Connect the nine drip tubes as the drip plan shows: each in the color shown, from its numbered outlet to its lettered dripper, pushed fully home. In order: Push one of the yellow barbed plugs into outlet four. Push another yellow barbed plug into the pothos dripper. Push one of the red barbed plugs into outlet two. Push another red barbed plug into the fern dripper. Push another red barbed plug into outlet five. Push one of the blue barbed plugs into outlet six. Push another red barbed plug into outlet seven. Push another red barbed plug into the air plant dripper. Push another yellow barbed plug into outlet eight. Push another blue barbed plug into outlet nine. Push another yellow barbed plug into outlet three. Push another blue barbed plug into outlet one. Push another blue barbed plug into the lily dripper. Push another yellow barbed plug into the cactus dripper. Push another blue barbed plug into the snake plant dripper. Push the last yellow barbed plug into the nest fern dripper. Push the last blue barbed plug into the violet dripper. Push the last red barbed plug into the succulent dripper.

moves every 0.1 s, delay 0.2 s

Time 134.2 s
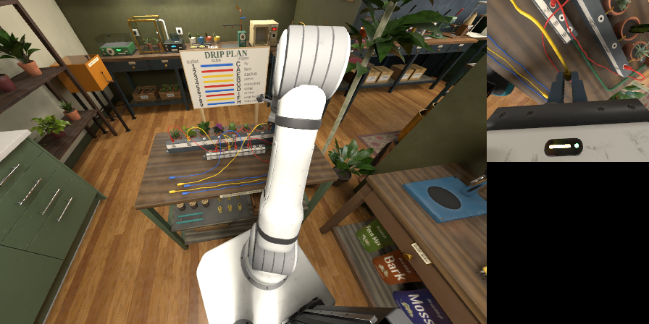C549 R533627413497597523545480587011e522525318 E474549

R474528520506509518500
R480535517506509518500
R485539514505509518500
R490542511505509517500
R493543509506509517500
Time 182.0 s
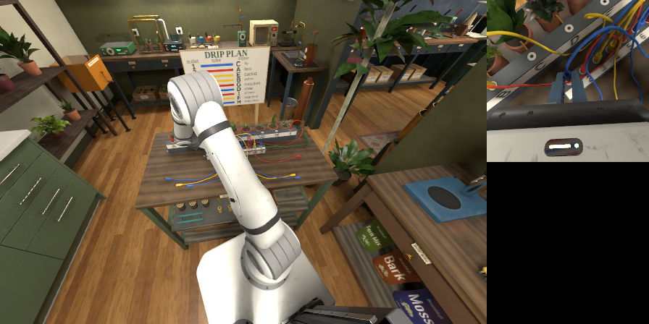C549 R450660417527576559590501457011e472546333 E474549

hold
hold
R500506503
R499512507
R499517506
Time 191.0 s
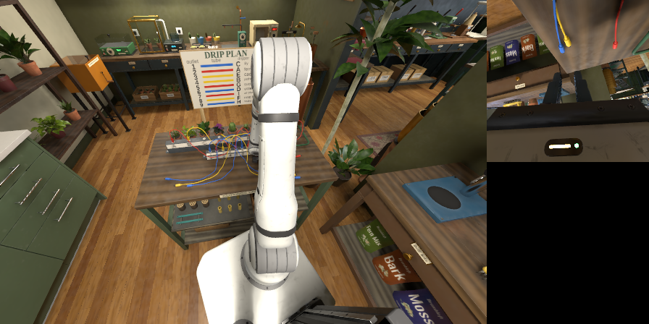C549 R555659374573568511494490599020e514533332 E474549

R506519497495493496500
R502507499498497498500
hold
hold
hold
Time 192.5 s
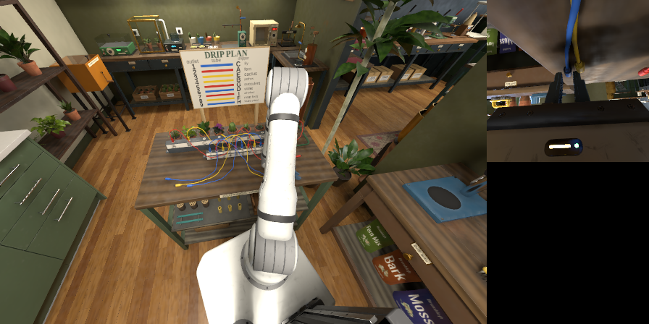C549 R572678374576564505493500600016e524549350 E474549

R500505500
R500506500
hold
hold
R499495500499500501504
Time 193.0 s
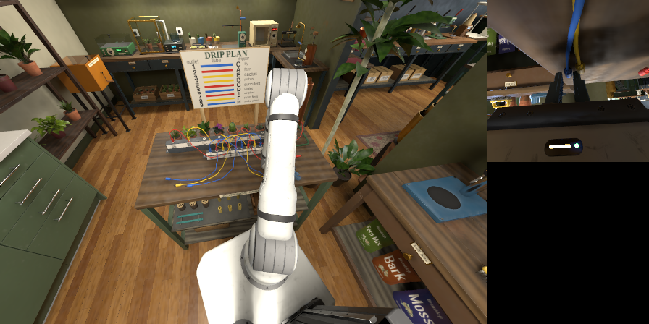C549 R572679374577564506493499600016e524550351 E474549

R495485500
R484477499
R472477498
R468483499
R471489499
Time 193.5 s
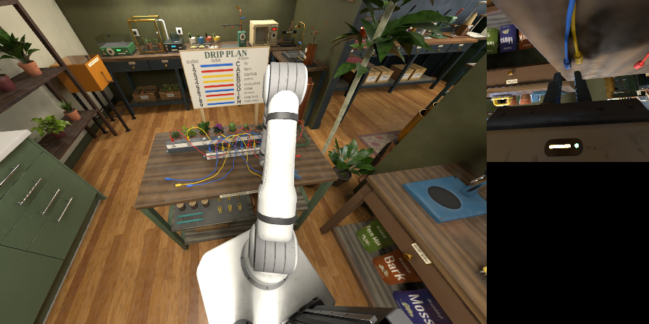C549 R566671374576564506493499600020e519543345 E474549

R483494499
R493498499
R500500500
hold
hold
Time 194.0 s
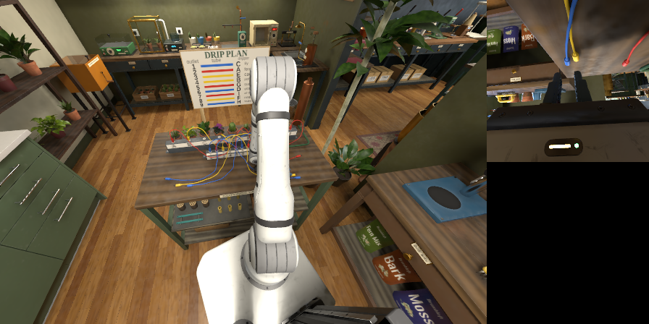C549 R558668374576564506493500600020e514541343 E474549

R511503500500500500497
R522507501
R530512502
R530515503
R523518502
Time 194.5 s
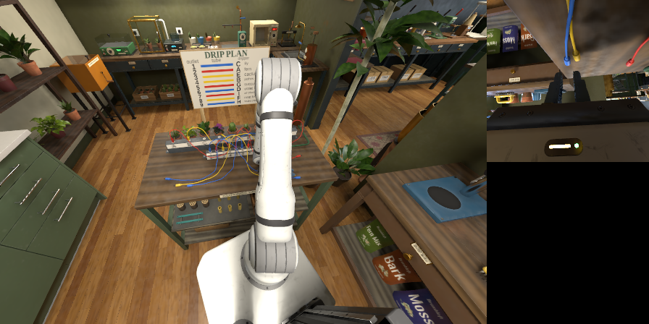C549 R565671374576564505493500600017e519543345 E474549

R513520501
R505517500
R501512500
R499507500500500500500
R499507500
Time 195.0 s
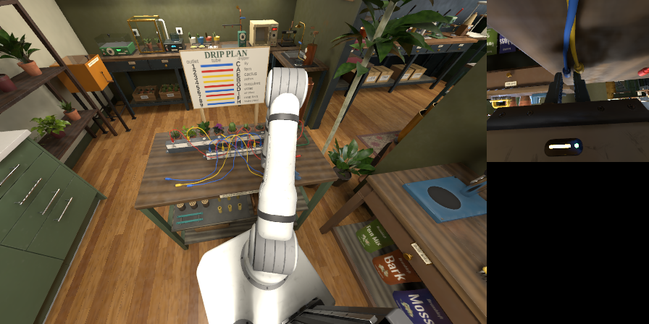C549 R572678375577564506493499600017e524550351 E474549

hold
hold
R499502500
R499498500
R499498498
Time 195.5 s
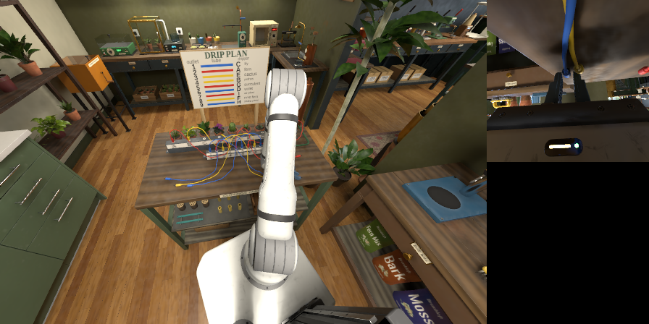C549 R572678375577563506493499600017e524550351 E474549

R500498495
R501499493
R501501494
R500503496
R500504498
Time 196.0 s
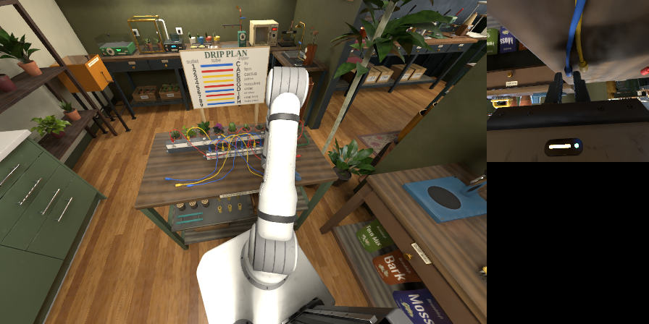C549 R572678372576564505493500600017e524549350 E474549

R500504500
R500504500
R500503500
hold
hold
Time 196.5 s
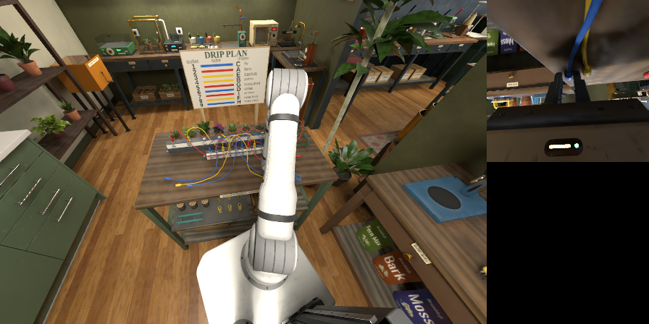C549 R572680372577564505493500600017e525550351 E474549

R500501500500500500483
hold
hold
hold
R500494501500500501500
R499482501500501502500
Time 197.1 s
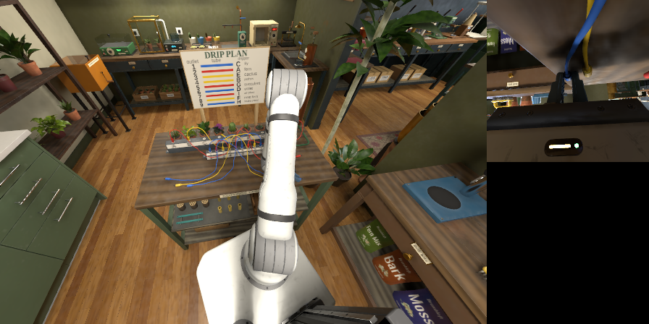C549 R572680372577564505493500600011e525550351 E474549

R496467502501502506500
R490455503502502510500
R484450506502503513500
R478449509502503514500
R474450512502503514500
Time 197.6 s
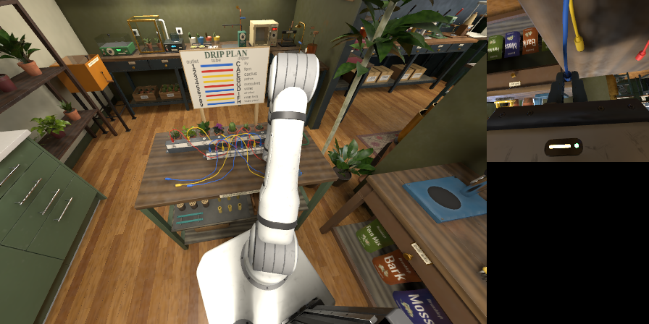C549 R568663373568573505496497600011e523534334 E474549

R472451513502503515500
R468454513502503515500
R464459516502503515500
R459465518502504515500
R455471520501504515500
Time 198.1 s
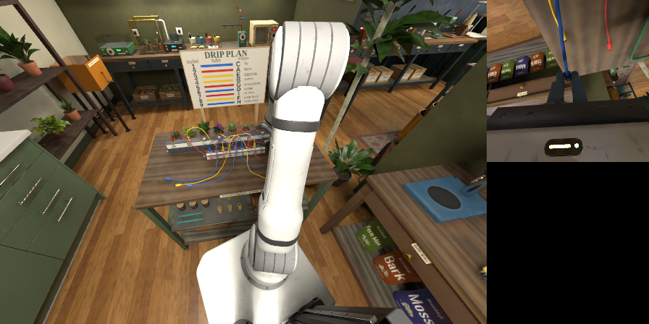C549 R553639380549587505503493600011e519522311 E474549

R451477522502503515500
R449483522502503515500
R448489523502503515500
R447494523501503515500
R446497524501503515500
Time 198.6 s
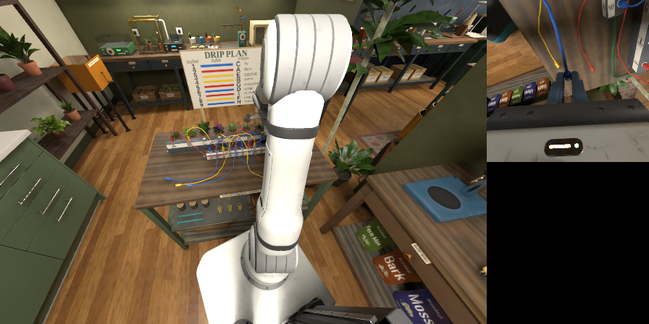C549 R529628391526596506511490599011e515521308 E474549

R446499523502504515500
R446501523502504515500
R446502523502503516500
R446502524502503516500
R446501524502503515500
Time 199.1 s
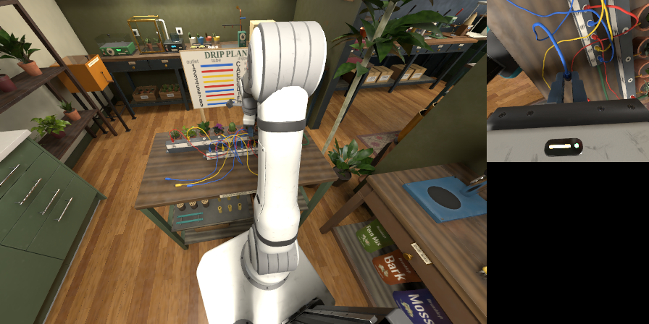C549 R503627403501600509519491598011e511524316 E474549

R446501523502504515500
R446502523502504515500
R446502524502504515500
R446502524502503515500
R446504523502503515500
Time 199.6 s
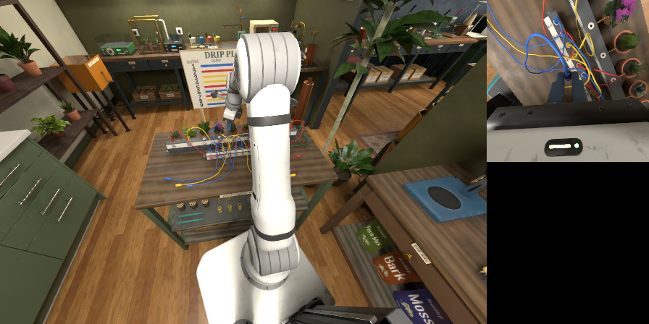C549 R476627415477596514527493596011e505529325 E474549

R447508524502503515500
R449515525502504515500
R452523525502504515500
R460532523502503515500
R470540521502503515500
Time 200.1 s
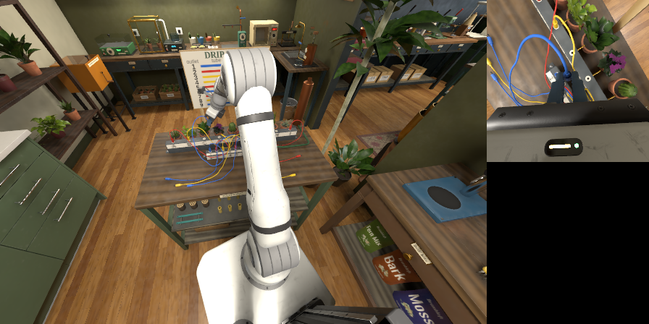C549 R450632428455587519533496594011e498538336 E474549

R481543517502503512500
R491539512501503508500
R497527506501502505500
R500513502
R500504500
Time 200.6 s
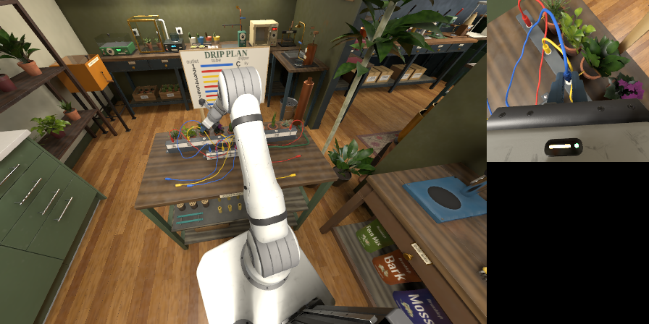C549 R441649435441577524538500593011e495549348 E474549

hold
R500501499
hold
hold
R497500493
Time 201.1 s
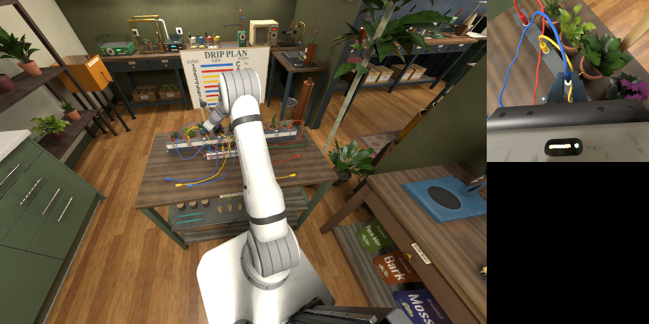C549 R441650435441577524538500593011e495550348 E474549

R495502488
R495507489
R498513496
R501515502
R502511505
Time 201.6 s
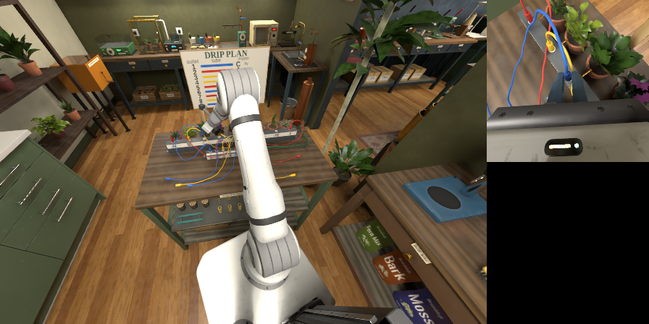C549 R439653432441577524538500593011e494549348 E474549

R503507507
R504505508
R503503506
hold
hold
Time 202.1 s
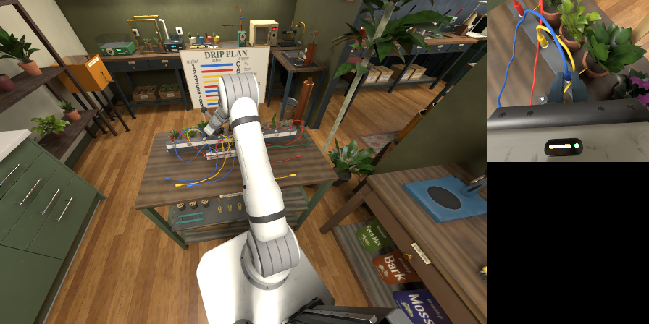C549 R440657435441577524538500593011e494553351 E474549

R500505500
R500509501
R500508501
hold
hold
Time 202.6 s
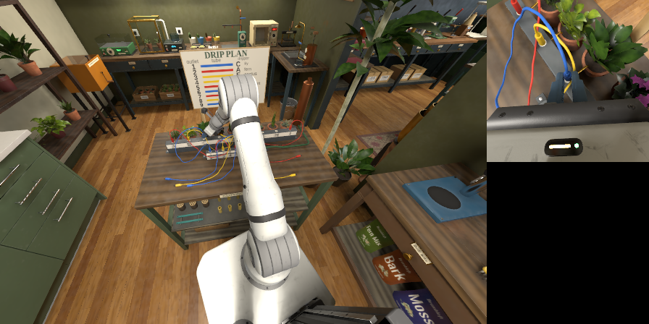C549 R440659435440576524538500593011e494554352 E474549

hold
R501509501
R501514501
R501516501
R500518501
hold
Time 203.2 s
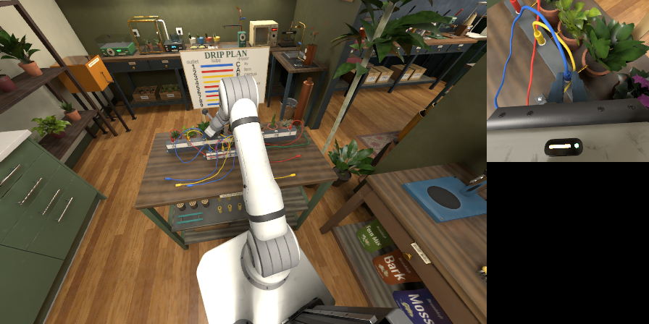C548 R440661436439575525537500593011e494555354 E474549

hold
R501508501
R501503501
R501502501
hold
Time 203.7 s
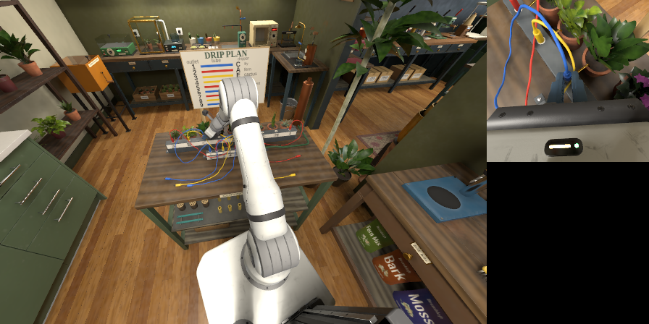C549 R440661435439576524537500593011e494555353 E474549

hold
R501501501500500499510
R501501501500500499509
hold
hold
hold
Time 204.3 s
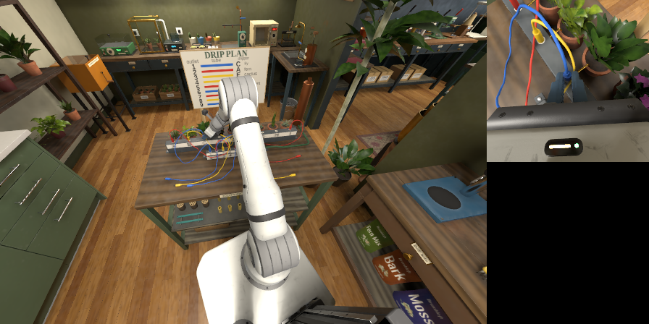C549 R440661435440577524537500593020e494555353 E474549

hold
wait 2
R506489497
R513477494500500499500
R521464491500498494500
R525458488499496489500
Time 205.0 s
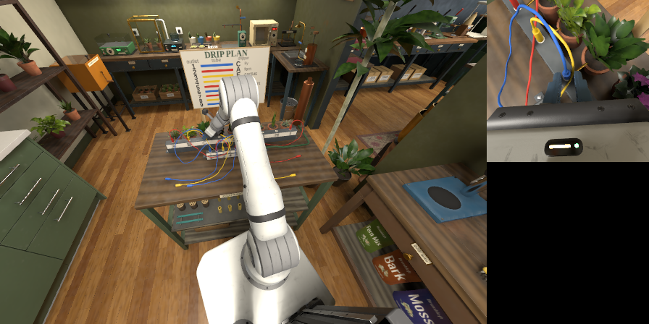C549 R443657434441577524538500593020e496552350 E474549

R528455487498495485500
R531455485498495483500
R537461482499495483500
R542469479499495483500
R547479476498495483500
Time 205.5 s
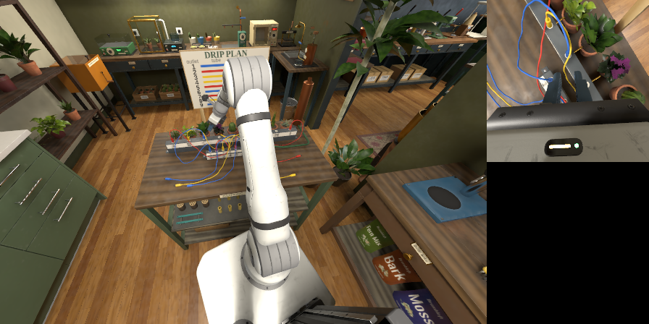C549 R457636427459589519529493595020e501538337 E474549

R549485475498495482500
R551491474498495482500
R552494473498495482500
R552498473498495482500
R551499474499495482500
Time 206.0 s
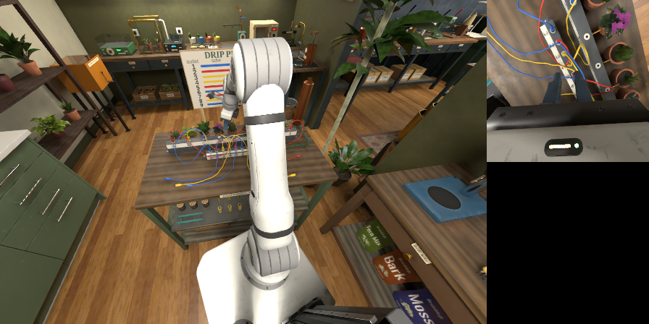C549 R482628415485598514519489598020e506529324 E474549

R551500474499495483500
R552500473498495483500
R552501473498496482500
R552502474498496482500
R551504474498495482500
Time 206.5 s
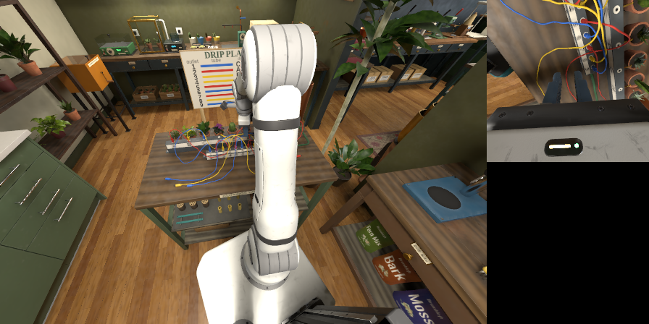C549 R507628401513598512507488599020e510523314 E474549

R551508474498495482500
R549514474499495482500
R547520476499495482500
R545527477498495482500
R541534479498495482500
